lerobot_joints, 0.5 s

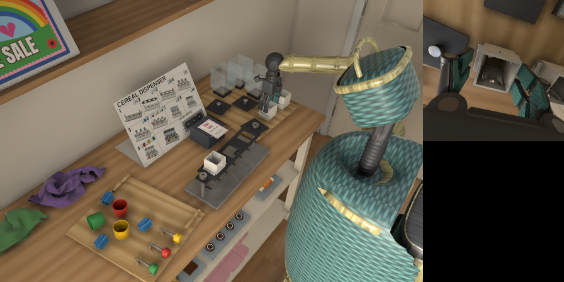R joints 100 83 71 102 89 81 24, 624 -616 84, -1 0 -100, -9 -100 0, 74. Torso joints 690. Base. Camera -26 795 1229, 42 -61 -67, -81 -59 3
{"j1.pos": 99.6, "j2.pos": 83.4, "j3.pos": 71.4, "j4.pos": 102.3, "j5.pos": 89.3, "j6.pos": 81.2, "j7.pos": 23.8, "grip.pos": 66, "t1.pos": 689.6, "forward.pos": 0.0, "left.pos": 0.0, "turn_left.pos": 0.0}

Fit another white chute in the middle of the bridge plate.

{"j1.pos": 99.3, "j2.pos": 83.4, "j3.pos": 71.0, "j4.pos": 102.5, "j5.pos": 88.9, "j6.pos": 80.2, "j7.pos": 24.0, "grip.pos": 30, "t1.pos": 689.6, "forward.pos": 0.0, "left.pos": 0.0, "turn_left.pos": 0.0}
